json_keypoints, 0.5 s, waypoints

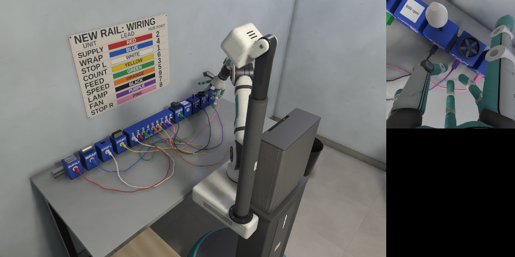R 614 -419 106, 37 23 -90, -28 -89 -35, 31, tips 0 -22 147, 109 -35 133, 16 20 147, -14 18 146, -110 -35 132. Base. Camera -408 812 969, 57 -60 -57, -72 -69 1
{"arm": {"points": [568.6, -446.3, 213.7, 620.8, -395.7, 114.9, 606.3, -441.6, 97.0], "thumb": [0.0, -22.4, 146.8], "index": [109.3, -35.4, 132.5], "middle": [15.9, 20.2, 147.0], "ring": [-13.6, 18.4, 146.3], "little": [-109.7, -35.4, 131.6]}, "base": [0.0, 0.0, 0.000]}

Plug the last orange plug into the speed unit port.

{"arm": {"points": [505.2, -417.3, 223.7, 552.6, -391.8, 113.5, 514.7, -423.3, 101.6], "thumb": [0.0, -22.6, 146.9], "index": [112.7, -36.3, 129.1], "middle": [14.1, 18.8, 147.0], "ring": [-13.6, 19.2, 146.4], "little": [-112.1, -36.0, 129.6]}, "base": [-0.1, 0.0, 0.000]}
